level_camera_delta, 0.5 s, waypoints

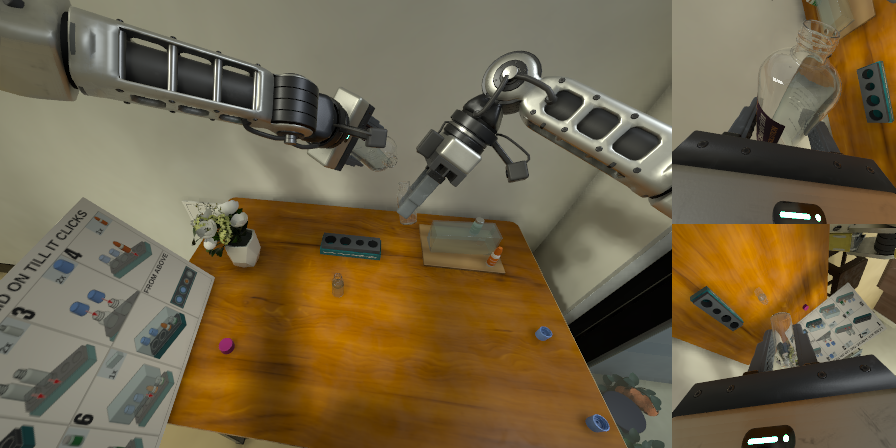R 115 289 333, -54 82 -20, -23 -37 -90, 26. L 58 250 463, 54 57 62, -48 81 -33, 60. Base. Camera 568, 0 70 71, 100 0 0

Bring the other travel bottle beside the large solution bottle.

R492493505499503499490 L500500500500500500490 B500500500
